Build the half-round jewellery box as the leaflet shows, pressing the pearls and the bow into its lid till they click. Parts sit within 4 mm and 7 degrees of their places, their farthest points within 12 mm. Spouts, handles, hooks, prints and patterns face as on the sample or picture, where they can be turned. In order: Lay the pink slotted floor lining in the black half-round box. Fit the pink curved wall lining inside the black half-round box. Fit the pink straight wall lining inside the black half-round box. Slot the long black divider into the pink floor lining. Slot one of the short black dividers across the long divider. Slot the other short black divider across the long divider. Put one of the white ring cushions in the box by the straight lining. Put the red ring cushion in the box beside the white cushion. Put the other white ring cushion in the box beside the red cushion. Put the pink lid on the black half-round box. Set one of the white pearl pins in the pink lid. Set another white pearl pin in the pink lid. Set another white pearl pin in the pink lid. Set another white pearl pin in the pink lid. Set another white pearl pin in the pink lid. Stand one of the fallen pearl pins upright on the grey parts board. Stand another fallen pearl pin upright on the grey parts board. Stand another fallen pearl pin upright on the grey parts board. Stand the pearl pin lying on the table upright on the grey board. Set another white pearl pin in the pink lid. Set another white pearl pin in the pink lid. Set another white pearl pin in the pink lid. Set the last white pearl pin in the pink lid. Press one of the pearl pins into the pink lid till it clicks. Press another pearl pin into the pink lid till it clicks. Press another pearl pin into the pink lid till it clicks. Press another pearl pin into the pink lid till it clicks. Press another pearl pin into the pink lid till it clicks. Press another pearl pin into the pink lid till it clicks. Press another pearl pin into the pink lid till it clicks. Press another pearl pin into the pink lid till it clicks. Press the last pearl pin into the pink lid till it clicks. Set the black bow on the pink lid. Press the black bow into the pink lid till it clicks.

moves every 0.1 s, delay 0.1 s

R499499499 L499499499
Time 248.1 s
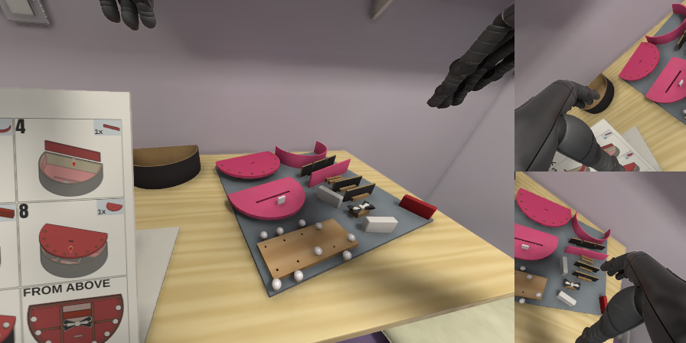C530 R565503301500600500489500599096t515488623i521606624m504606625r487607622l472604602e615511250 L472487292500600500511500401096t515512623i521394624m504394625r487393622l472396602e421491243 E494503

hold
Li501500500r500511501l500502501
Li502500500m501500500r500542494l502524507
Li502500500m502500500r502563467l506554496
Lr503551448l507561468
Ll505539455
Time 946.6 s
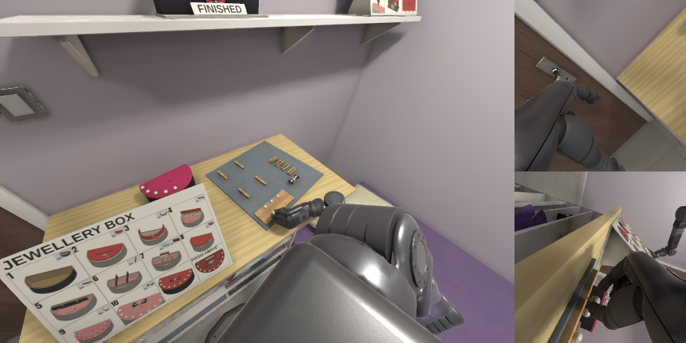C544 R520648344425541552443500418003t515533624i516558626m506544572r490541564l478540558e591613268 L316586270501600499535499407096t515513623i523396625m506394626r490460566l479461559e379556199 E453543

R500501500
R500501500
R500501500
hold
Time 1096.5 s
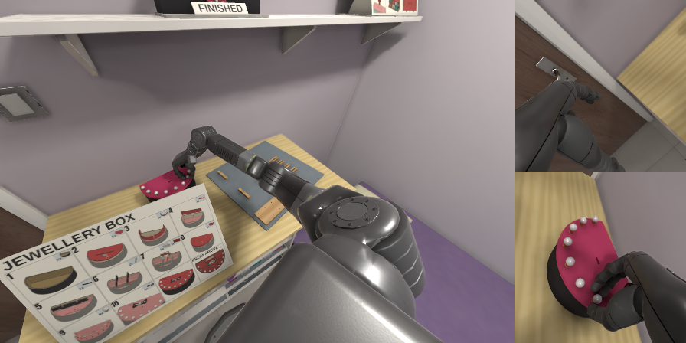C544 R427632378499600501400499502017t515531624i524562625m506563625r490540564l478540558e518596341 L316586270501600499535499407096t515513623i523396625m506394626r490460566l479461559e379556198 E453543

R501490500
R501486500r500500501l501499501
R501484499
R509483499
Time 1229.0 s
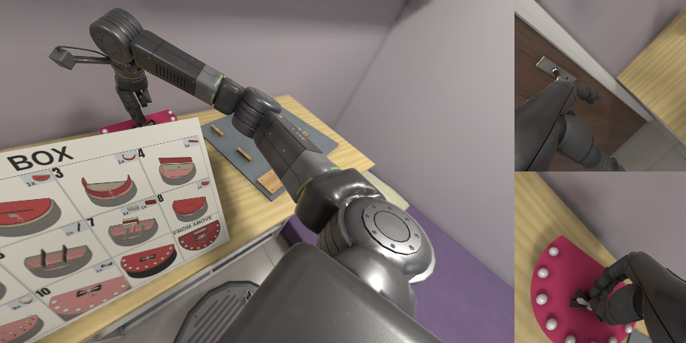C550 R424586361517597482431525568000t515540623i523553625m507554625r490542559l479541553e508556341 L332542257501600499535499406096t515513623i523396625m506394626r490460566l479461559e387535192 E453543

Ri500499500
hold
hold
Rt500503499
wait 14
R502499500t500501500
R502498500t500499500i500501500m500501500
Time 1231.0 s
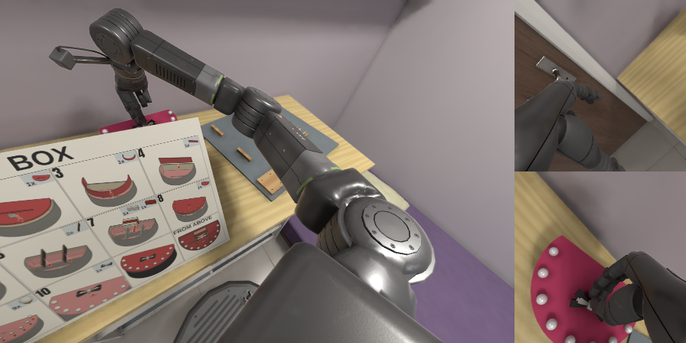C550 R424586361517597482431525568000t515540623i523553625m507554625r490542559l479541553e508556341 L332542257501600499535499406096t515513623i523396625m506394626r490460566l479461559e387535192 E453543

R502498499503501502500
R503498497505502505500t500498500i500502500m500502500
R505498495507502507500t500497500i500503500m500503500
R505498495508502508500t500496500i500504500m500504500
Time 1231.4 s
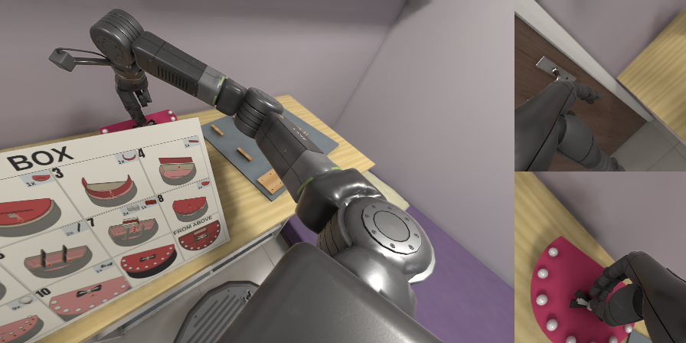C550 R425585360514598485432521570000t515539623i523554625m507555625r490542559l479541553e510557342 L332542257501600499535499406096t515513623i523396625m506394626r490460566l479461559e387535192 E453543

R505500495509501508500t500490500i500511500m500510500r500500502l500500502
R504502495509501507500t500486501i500515501m500514501r500499505l500500503
R504503495508501507500
R504502496506500506500r500499504
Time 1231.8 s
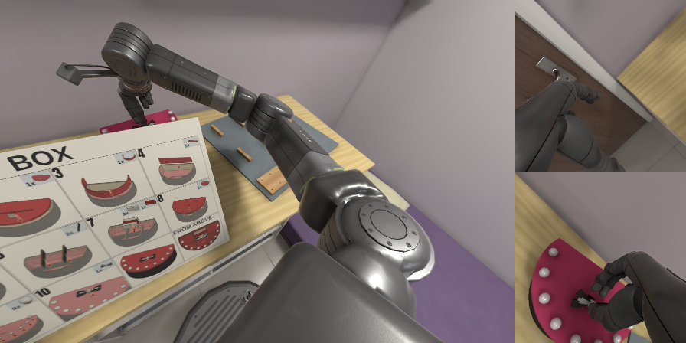C550 R426586359503600497432505573020t515529624i523564625m507565625r490541561l478541555e517560344 L332542257501600499535499406096t515513623i523396625m506394626r490460566l479461559e387535192 E453543

Rl500500502
R502500499501500501500r500500502
hold
Rl500499501
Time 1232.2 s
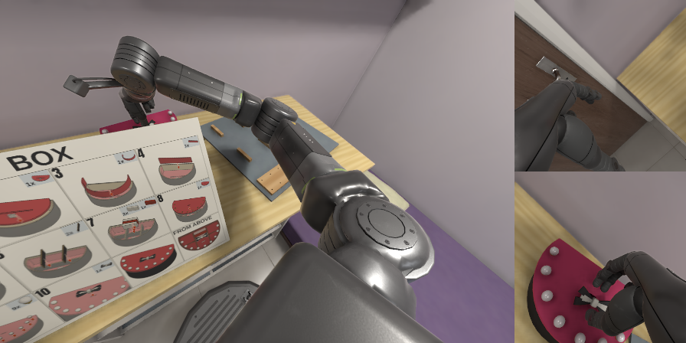C550 R426587358498600502432497573033t515523624i523571626m507571625r490540565l478541558e520562345 L332542257501600499535499406096t515513623i523396625m506394626r490460566l479461559e387535192 E453543

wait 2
Rl501499501
R502498500
hold
R502499501
hold
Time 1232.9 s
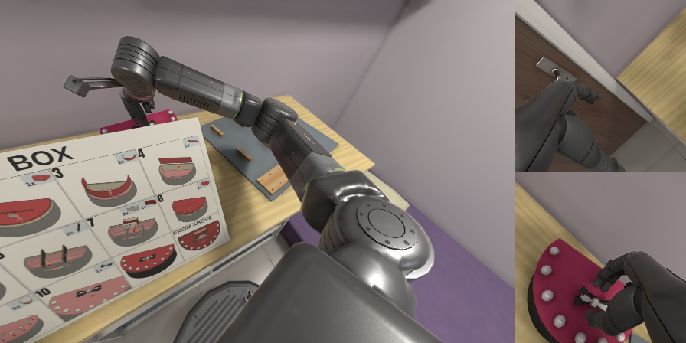C550 R426586358498600502432497573033t515522624i523571626m507571625r490540566l479539559e520562345 L332542257501600499535499406096t515513623i523396625m506394626r490460566l479461559e387535192 E453543

hold
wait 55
R501501498
R500503497
R500505498
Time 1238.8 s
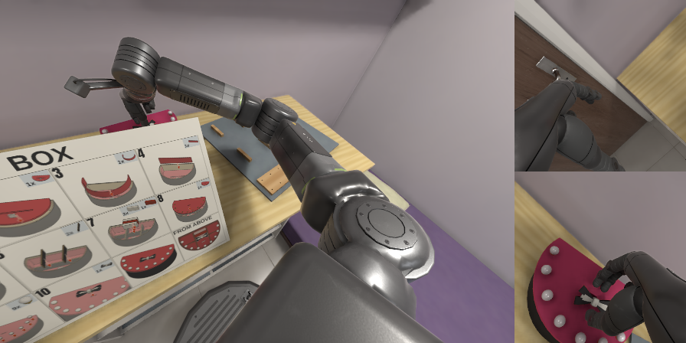C550 R426587358498600502432497573033t515522624i523571626m507571625r490540566l479539559e520562345 L332542257501600499535499406096t515513623i523396625m506394626r490460566l479461559e387535192 E453543

R499504501
R499502502
R499500502
R500499502
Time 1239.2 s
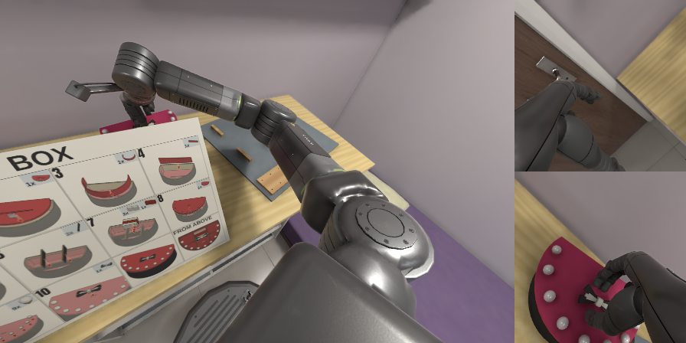C550 R425589358498600502432497573033t515522624i523571626m507571625r490540566l479539559e520563345 L332542257501600499535499406096t515513623i523396625m506394626r490460566l479461559e387535192 E453543

R500499502
R499498502
R499499502
R499499503
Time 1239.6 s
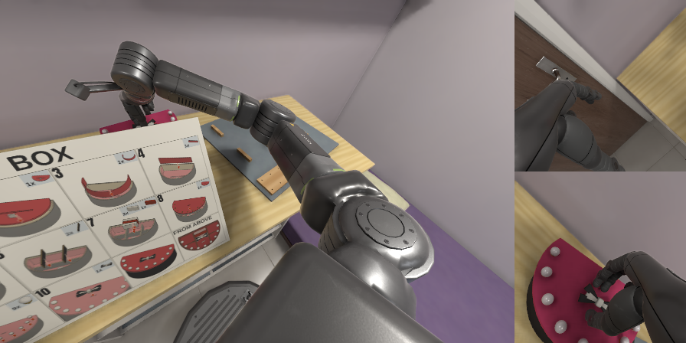C550 R425589359498600502432497573033t515522624i523571626m507571625r490540566l479539559e519563345 L332542257501600499535499406096t515513623i523396625m506394626r490460566l479461559e387535192 E453543

R499499502
R499498502
R499498502501500501500
hold
